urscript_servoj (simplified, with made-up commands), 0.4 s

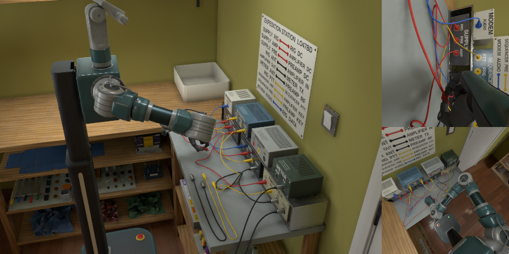R joints 74 21 -118 118 11 -94 63, 462 -22 57, 40 -55 -74, 81 59 0, 2, tips 18 34 106, 20 58 108, 7 44 64, -10 42 57, -22 41 52. Torso joints 732. Base. Camera 72 -1412 1031, 19 84 -51, 97 -23 -1
servoj([1.2988, 0.3752, -2.0611, 2.0582, 0.1865, -1.6386, 1.1011])
rq_move(250)
set_thumb([0.018, 0.034, 0.106])
set_index([0.020, 0.058, 0.108])
set_middle([0.007, 0.044, 0.064])
set_ring([-0.010, 0.042, 0.057])
set_little([-0.022, 0.041, 0.052])
set_torso([0.732])
set_base([0.000, 0.000, 0.0000])

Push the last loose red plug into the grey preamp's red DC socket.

servoj([1.5799, 0.8066, -2.1751, 2.2484, 0.1046, -1.0362, 0.8149])
rq_move(255)
set_thumb([0.020, 0.050, 0.097])
set_index([0.021, 0.042, 0.098])
set_middle([0.007, 0.045, 0.063])
set_ring([-0.010, 0.042, 0.056])
set_little([-0.021, 0.041, 0.051])
set_base([0.000, 0.000, 0.0001])
